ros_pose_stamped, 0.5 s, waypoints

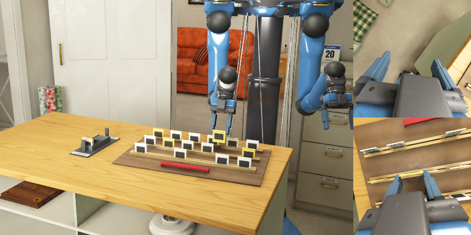R 521 -95 113, 43 -1 -90, -1 -100 0, 49. L 411 344 147, 45 17 -88, 36 -93 0, 94. Base. Camera 1997 205 629, -91 -29 -30, -31 95 1
right_pose: {position: {x: 0.5214, y: -0.0951, z: 0.1135}, orientation: {x: 0.975, y: -0.007, z: 0.222, w: 0.002}}
right_gripper: {position: 0.0492}
left_pose: {position: {x: 0.4109, y: 0.3439, z: 0.1465}, orientation: {x: -0.953, y: -0.176, z: -0.242, w: 0.044}}
left_gripper: {position: 0.0940}
base: {forward: 0.0000, left: 0.0000, turn_left: 0.000}

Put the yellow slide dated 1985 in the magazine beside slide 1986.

right_pose: {position: {x: 0.5537, y: -0.2854, z: 0.1156}, orientation: {x: 0.974, y: -0.029, z: 0.223, w: -0.017}}
right_gripper: {position: 0.0452}
left_pose: {position: {x: 0.4110, y: 0.3433, z: 0.1467}, orientation: {x: -0.953, y: -0.176, z: -0.242, w: 0.044}}
base: {forward: 0.0002, left: -0.0001, turn_left: 0.000}
